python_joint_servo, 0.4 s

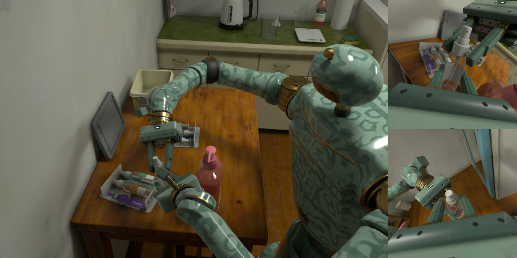R joints 106 52 -83 101 -66 50 -33, 595 -92 973, 21 86 -47, 86 -39 -34, 38. L joints 83 23 -65 96 -108 52 -18, 583 -86 919, 18 -88 -43, -93 -30 21, 36. Torso joints 168. Base. Camera 687 585 1618, -21 -77 -60, -97 25 1
right.servo_j([1.847, 0.901, -1.455, 1.759, -1.149, 0.865, -0.579])
right.gripper.move(0.038)
left.servo_j([1.457, 0.402, -1.129, 1.682, -1.879, 0.900, -0.311])
left.gripper.move(0.036)
torso.move(0.168)
base.move(0.000, 0.000, 0.000)

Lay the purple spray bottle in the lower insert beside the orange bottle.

right.servo_j([1.310, 0.802, -1.020, 1.579, -0.654, 0.975, -1.419])
left.gripper.move(0.032)
